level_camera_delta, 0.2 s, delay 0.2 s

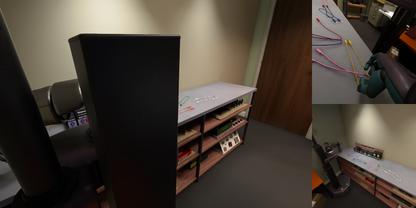R -606 452 510, 7 94 34, 98 0 -20, 11, tips 18 28 106, 18 66 108, 6 44 74, -10 40 66, -21 39 60. Base. Camera 515, -1 38 92, 100 3 0

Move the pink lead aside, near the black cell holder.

R502520493499505500501t500500500i500500500m500500500r500500500l500500500 B500500500
